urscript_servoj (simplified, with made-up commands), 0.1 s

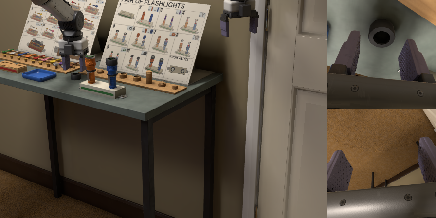R joints -48 3 0 132 0 -84 0, 104 -251 207, 0 -3 -100, 4 -100 3, 94. L joints 26 30 -66 64 44 -57 1, 421 262 48, 0 0 -100, -56 -83 0, 56. Torso joints 760. Base. Camera -1505 541 609, 89 -29 -36, -31 -95 -1
right: servoj([-0.8366, 0.0603, -0.0005, 2.3037, 0.0068, -1.4668, 0.0055])
right: rq_move(0)
left: servoj([0.4486, 0.5229, -1.1452, 1.1159, 0.7746, -0.9886, 0.0261])
left: rq_move(104)
set_torso([0.760])
set_base([0.000, 0.000, 0.0000])

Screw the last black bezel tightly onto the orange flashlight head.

left: servoj([0.4482, 0.5090, -1.1468, 1.0861, 0.7749, -0.9731, 0.0120])
